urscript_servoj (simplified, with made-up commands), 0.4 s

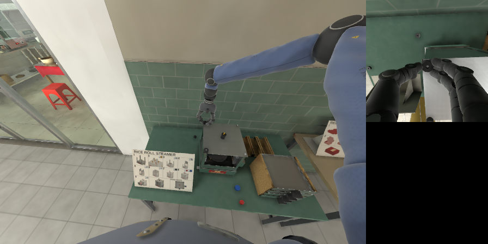R joints 106 22 -126 96 -59 12 -101, 797 -99 318, -1 0 -100, -11 -99 0, 18, tips 0 -22 177, 15 20 178, -15 17 178. Torso joints 896. Base. Camera 140 3 973, 70 7 -72, 10 -100 0
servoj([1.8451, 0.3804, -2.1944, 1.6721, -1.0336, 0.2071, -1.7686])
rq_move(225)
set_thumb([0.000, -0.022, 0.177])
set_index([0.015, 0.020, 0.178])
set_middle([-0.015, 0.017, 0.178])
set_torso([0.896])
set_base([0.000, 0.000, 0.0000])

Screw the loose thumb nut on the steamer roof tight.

servoj([1.7756, 0.4190, -2.0761, 1.6591, -1.1423, 0.1534, -0.9815])
rq_move(250)
set_thumb([0.000, 0.000, 0.168])
set_index([0.015, 0.003, 0.171])
set_middle([-0.015, 0.002, 0.172])
set_base([0.000, 0.000, -0.0004])
